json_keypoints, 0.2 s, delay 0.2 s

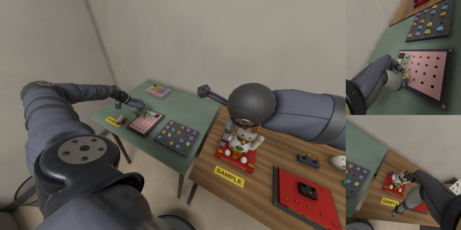R 433 85 270, 0 0 -100, 100 0 0, 96, tips 15 -12 123, 21 106 124, 4 106 125, -13 107 122, -28 104 102. L 402 602 37, 2 -1 -100, -83 56 -2, 5, tips 15 -34 124, 16 -62 125, 6 -45 63, -10 -42 56, -22 -41 51. Base. Camera 111 56 602, 53 49 -69, 67 -74 0
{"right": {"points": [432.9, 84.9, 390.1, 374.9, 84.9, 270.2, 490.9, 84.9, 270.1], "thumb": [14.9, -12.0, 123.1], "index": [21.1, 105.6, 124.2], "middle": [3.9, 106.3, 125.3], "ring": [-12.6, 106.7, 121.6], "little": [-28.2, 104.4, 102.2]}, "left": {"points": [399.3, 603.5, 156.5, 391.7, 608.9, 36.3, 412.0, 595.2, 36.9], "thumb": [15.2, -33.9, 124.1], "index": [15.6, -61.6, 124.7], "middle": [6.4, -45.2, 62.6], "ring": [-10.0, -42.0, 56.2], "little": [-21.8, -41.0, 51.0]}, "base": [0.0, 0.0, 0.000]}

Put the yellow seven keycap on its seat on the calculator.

{"right": {"points": [432.8, 84.8, 390.4, 374.8, 84.8, 270.4, 490.8, 84.7, 270.3]}, "left": {"points": [399.1, 603.5, 156.8, 389.4, 610.4, 36.5, 413.9, 593.8, 37.2], "thumb": [15.2, -31.0, 124.2], "index": [15.5, -65.2, 124.9], "middle": [6.4, -45.2, 62.5], "ring": [-10.2, -42.2, 56.0], "little": [-21.4, -41.0, 50.9]}}
